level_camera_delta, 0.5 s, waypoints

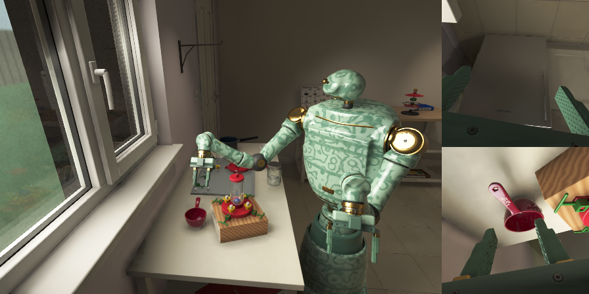R -115 586 1022, -13 83 -55, 97 -1 -24, 50. L 372 591 581, -15 86 -49, 94 -2 -33, 110. Base. Camera 1525, -1 37 93, 100 4 0

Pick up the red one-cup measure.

R479529494496474502500 L500500500500500500500
